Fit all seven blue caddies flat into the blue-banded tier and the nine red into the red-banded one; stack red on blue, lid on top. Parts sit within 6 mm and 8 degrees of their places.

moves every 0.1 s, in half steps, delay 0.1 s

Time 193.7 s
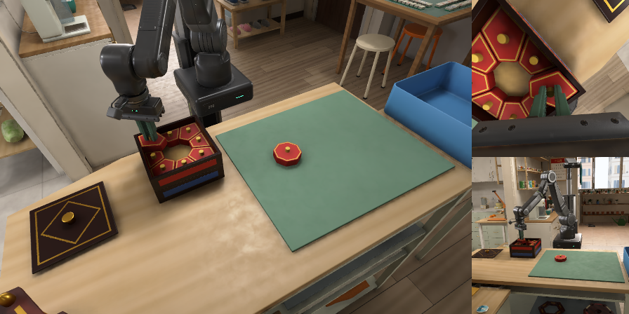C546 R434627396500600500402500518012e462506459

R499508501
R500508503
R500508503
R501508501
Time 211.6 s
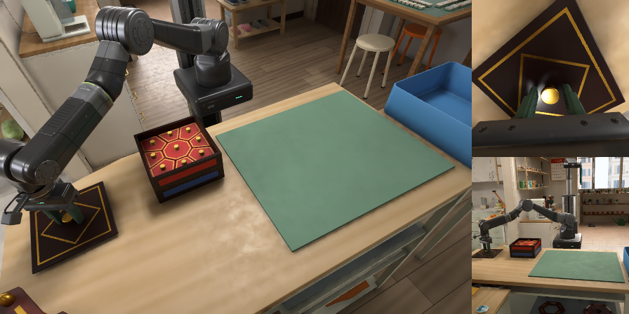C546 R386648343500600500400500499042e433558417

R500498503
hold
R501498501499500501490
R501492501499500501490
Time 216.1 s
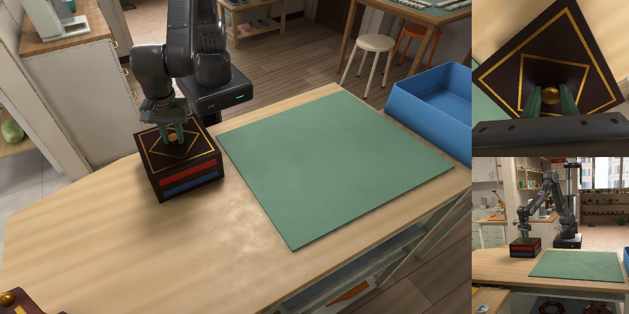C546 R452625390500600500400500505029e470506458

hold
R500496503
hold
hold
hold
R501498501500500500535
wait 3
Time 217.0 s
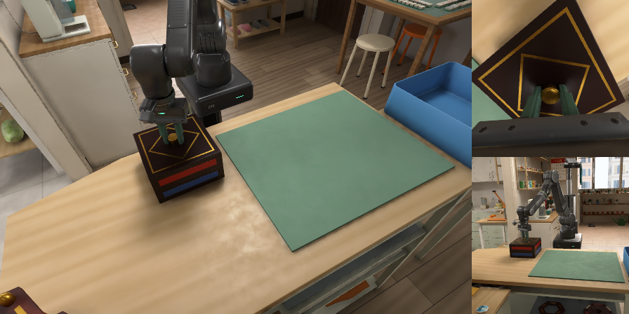C546 R452625390500600501400500505047e470506458

hold
hold
R500496503
R501488504
R501470504
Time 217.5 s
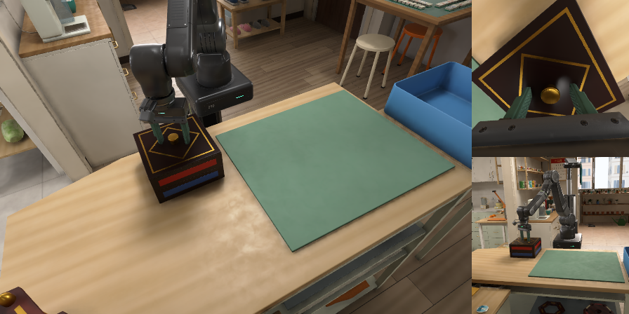C546 R452624390500600501400500505064e470505458

R500440503
R501418504
R503412511
R504416524
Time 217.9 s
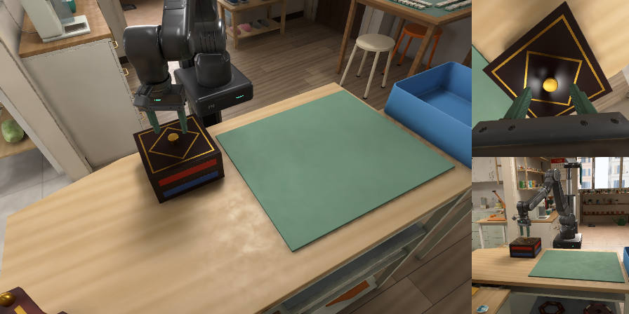C546 R452610391500600500400500505064e470501468

R507420544
R511432560
R510454568
R511476565
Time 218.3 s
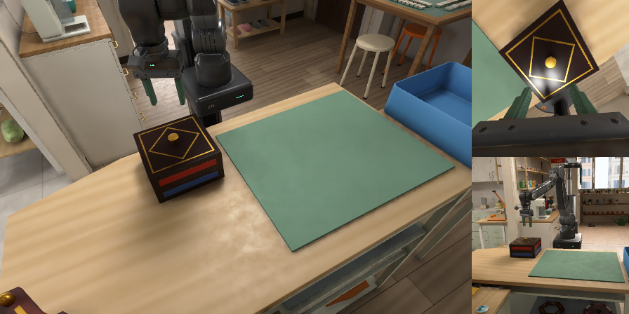C546 R454594401500600500400500505064e470495485

R509490555
R507498541
R505500526
R503500514
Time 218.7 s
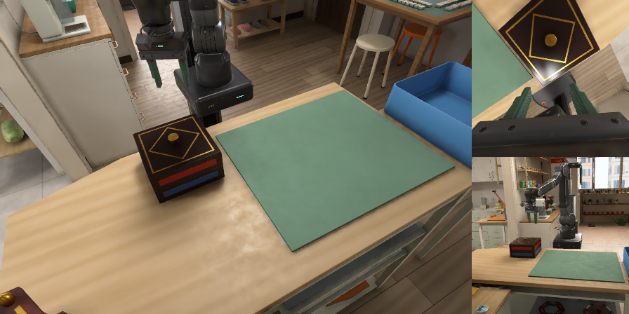C546 R455593412500600500400500505064e471494494

hold
hold
R501500501
hold
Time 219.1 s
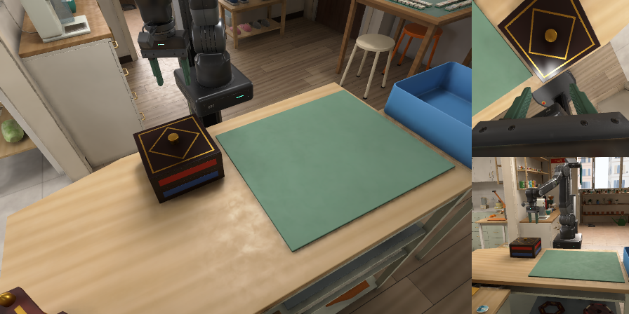C546 R456593413500600500400500505064e471494494

hold
hold
hold
hold
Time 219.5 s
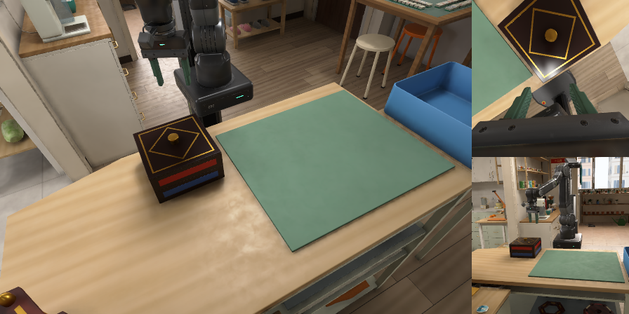C546 R456593413500600501400500505064e471494494

hold
hold
hold
hold
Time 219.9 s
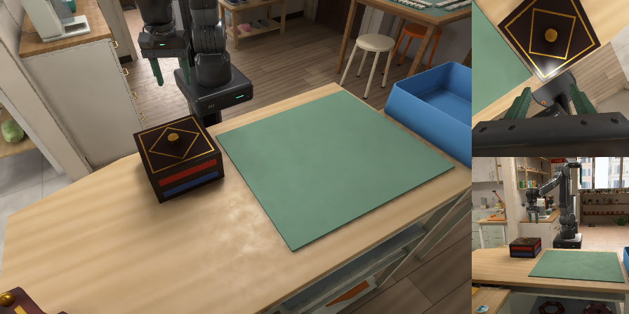C546 R456593413500600501400500505064e471494494

done
